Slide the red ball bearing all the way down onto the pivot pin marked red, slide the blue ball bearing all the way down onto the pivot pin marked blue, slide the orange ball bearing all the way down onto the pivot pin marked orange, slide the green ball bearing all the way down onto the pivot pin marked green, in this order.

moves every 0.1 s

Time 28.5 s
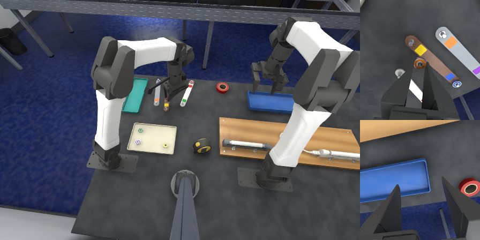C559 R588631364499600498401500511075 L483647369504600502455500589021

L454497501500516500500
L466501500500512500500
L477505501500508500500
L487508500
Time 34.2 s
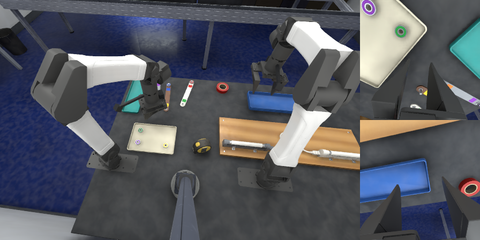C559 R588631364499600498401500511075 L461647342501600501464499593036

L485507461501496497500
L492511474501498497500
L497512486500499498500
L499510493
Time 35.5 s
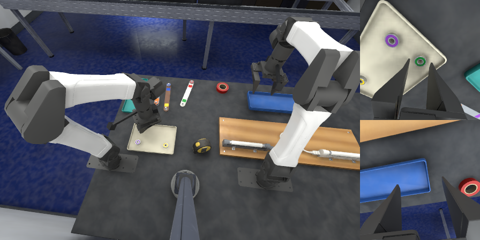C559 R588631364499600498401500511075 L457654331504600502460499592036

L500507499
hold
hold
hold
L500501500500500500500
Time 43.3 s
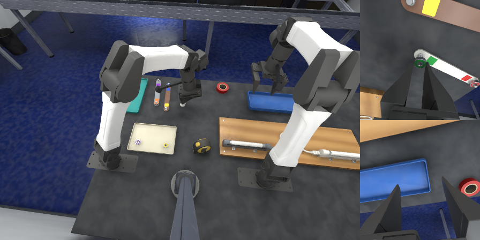C559 R588631364499600498401500511075 L505651368522598502502497600021

L500504500
L500506500500500500500
L500510499500501501500
L500511500
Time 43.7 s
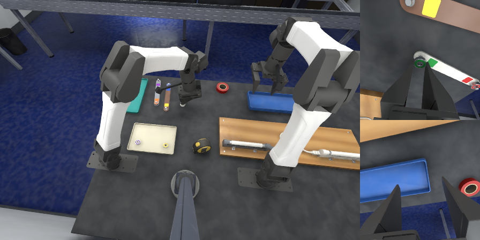C559 R589631364499600498401500511075 L505652368521598503503497600021

L500511500
L500509500
hold
hold
L500504500500500501515
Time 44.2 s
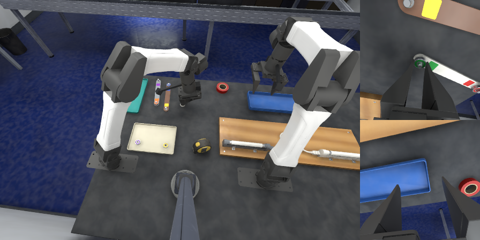C559 R588631364499600498401500511075 L505654368521598502503497600021

hold
hold
hold
L500501500
L501493501501500500500
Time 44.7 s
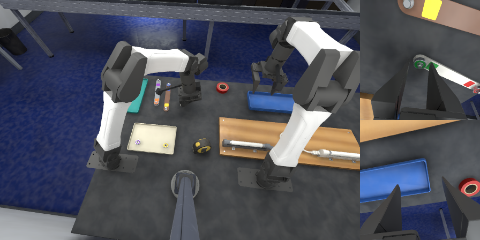C559 R588631364499600498401500511075 L505655368521598502503497600036

L502484501501501499500
L500473499
L498464496
L494459493
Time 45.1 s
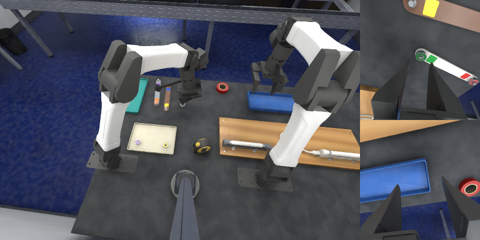C559 R588631364499600498401500511075 L504647367521598502503497600036

L490458490501500499500
L490465489
L492474491
L496485495
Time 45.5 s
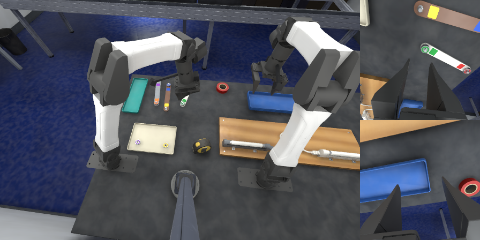C559 R588631364499600498401500511075 L501636364521598503503496600036

hold
hold
hold
hold
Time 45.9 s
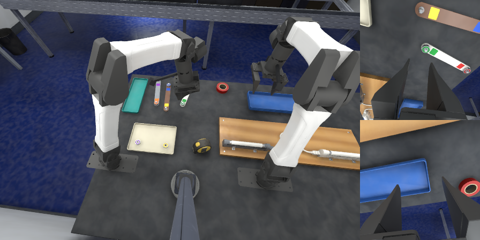C559 R588631364499600498401500511075 L501636364521598503503497600036

hold
hold
hold
hold
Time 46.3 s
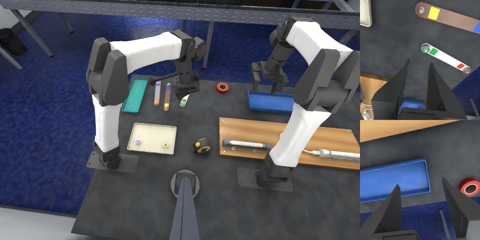C559 R588631364499600498401500511075 L501636364521598503503497600036

done
